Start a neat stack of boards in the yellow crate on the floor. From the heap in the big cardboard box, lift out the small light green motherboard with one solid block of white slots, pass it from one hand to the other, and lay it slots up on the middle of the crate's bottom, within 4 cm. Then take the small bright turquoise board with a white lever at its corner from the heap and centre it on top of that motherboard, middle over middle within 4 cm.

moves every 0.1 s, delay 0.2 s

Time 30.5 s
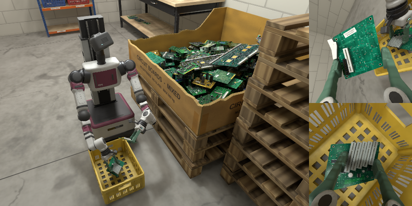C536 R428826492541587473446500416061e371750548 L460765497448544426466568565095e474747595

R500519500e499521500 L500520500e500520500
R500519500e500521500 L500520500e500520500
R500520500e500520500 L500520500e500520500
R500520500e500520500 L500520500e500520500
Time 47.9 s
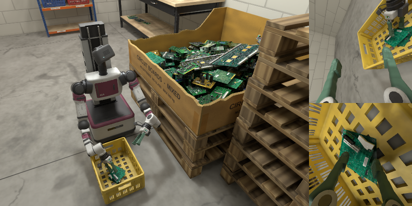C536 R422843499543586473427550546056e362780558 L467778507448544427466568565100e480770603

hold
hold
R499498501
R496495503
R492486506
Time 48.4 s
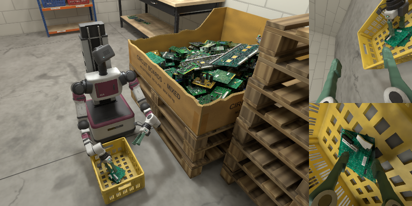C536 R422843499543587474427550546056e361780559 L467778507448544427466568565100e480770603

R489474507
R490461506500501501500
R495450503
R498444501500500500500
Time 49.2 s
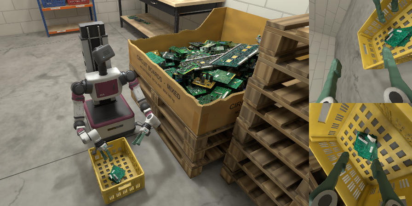C536 R417807502542586473427550546056e353779556 L467778507448544427466568565100e480770603

R500470499
R501484500
hold
hold
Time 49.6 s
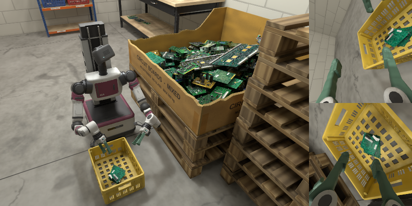C536 R417793502542587473427550546056e353775549 L467778507448544427466568565100e480770603

hold
hold
hold
hold
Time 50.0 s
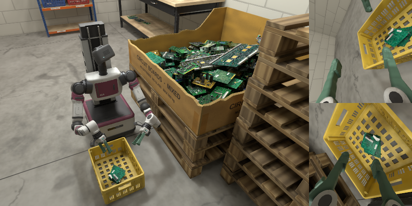C536 R417793502542587473427550546056e353775549 L467778507448544427466568565100e480770603

hold
hold
hold
hold
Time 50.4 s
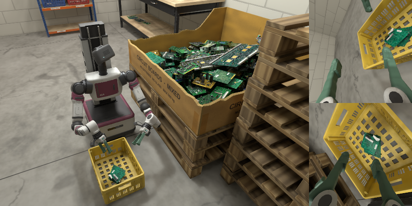C536 R417793502542587473427550546056e353775549 L467778507448544427466568565100e480770603

done
